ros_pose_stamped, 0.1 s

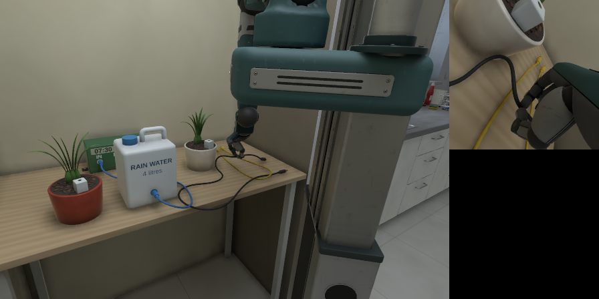R 184 -426 53, -25 -18 -95, 64 -77 -2, 0, tips 18 37 107, 19 53 108, 7 45 63. Base. Camera 87 574 466, 14 -92 -35, -98 -17 4
pose: {position: {x: 0.1838, y: -0.4255, z: 0.0535}, orientation: {x: 0.929, y: 0.335, z: -0.151, w: 0.044}}
gripper: {position: 0.0000}
thumb: {thumb_x: 0.0179, thumb_y: 0.0371, thumb_z: 0.1068}
index: {index_x: 0.0189, index_y: 0.0534, index_z: 0.1082}
middle: {middle_x: 0.0066, middle_y: 0.0449, middle_z: 0.0634}
base: {forward: 0.0000, left: 0.0000, turn_left: 0.000}

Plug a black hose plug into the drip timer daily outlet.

pose: {position: {x: 0.1892, y: -0.4135, z: 0.0255}, orientation: {x: 0.927, y: 0.341, z: -0.148, w: 0.050}}
thumb: {thumb_x: 0.0182, thumb_y: 0.0424, thumb_z: 0.1048}
index: {index_x: 0.0200, index_y: 0.0488, index_z: 0.1056}
middle: {middle_x: 0.0066, middle_y: 0.0448, middle_z: 0.0632}
base: {forward: 0.0001, left: 0.0000, turn_left: 0.000}
